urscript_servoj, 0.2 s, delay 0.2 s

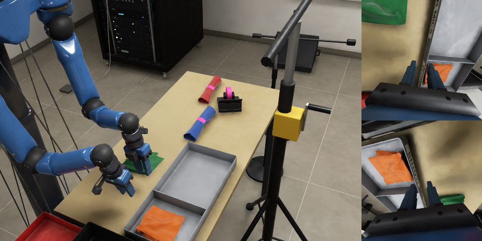R joints -9 16 99 13 -105 -76, 541 -92 131, 12 24 -96, -99 2 -12, 28. L joints -23 18 96 -2 -102 -68, 541 26 129, 20 -5 -98, 98 -1 20, 31. Torso joints 782. Base. Camera 1206 -812 1165, -40 69 -60, 89 46 -6
servoj([-0.1627, 0.2780, 1.7223, 0.2223, -1.8316, -1.3292]) # right
rq_move(178) # right
servoj([-0.4057, 0.3147, 1.6744, -0.0339, -1.7847, -1.1930]) # left
rq_move(170) # left
set_torso([0.782])
set_base([0.000, 0.000, 0.0000])

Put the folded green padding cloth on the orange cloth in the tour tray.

servoj([-0.2794, 0.2028, 1.8018, 0.1776, -1.8216, -1.2295]) # right
servoj([-0.3478, 0.2042, 1.8096, 0.0033, -1.8421, -1.2371]) # left
rq_move(162) # left
set_base([0.000, 0.000, -0.0001])
